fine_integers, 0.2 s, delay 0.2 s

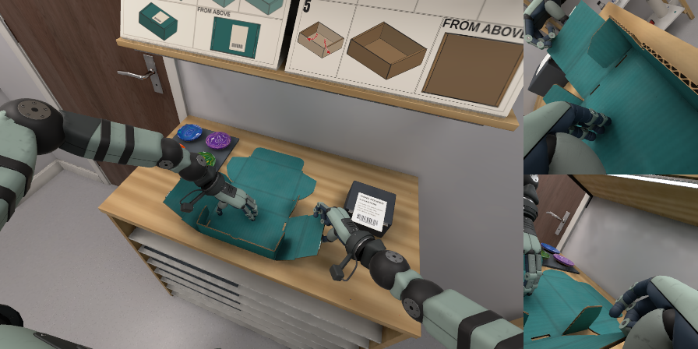R 518 -142 83, 20 58 -79, 77 41 49, 19, tips 10 16 91, 15 58 91, 5 37 62, -8 34 54. L 507 73 13, 3 -2 -100, -21 98 -2, 81, tips 13 7 102, 18 -89 104, 3 -89 105, -11 -90 102. Base. Camera 153 -125 645, 62 22 -75, 36 -93 2
51821,-14203,8307,-13386,-25497,-9799,1867,1045,1628,9070,1465,5821,9067,542,3689,6164,-813,3390,5405,50669,7289,1312,-3361,30951,-316,8060,1336,708,10235,1754,-8893,10428,313,-8946,10517,-1073,-8971,10175,0,0,0

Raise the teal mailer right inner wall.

52039,-8775,11672,-13379,-25426,-9791,2166,1729,1505,9067,1418,6257,9164,534,3650,6309,-814,3401,5678,50426,7492,69,-3356,31128,188,8060,1431,656,10249,1785,-8921,10434,265,-9198,10596,-1070,-8988,10171,2,5,1
